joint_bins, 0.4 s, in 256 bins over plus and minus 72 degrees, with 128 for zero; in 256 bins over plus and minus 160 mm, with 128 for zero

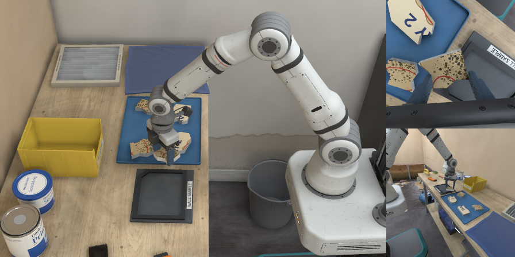R joints 12 30 107 0 43 -45, 565 -103 78, 1 0 -100, -56 83 0, 64. Torso joints 548. Base. Camera 539 1018 1237, -4 -73 -68, -100 5 1

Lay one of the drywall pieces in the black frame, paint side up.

118 125 137 127 123 83 126 128 128 128 128
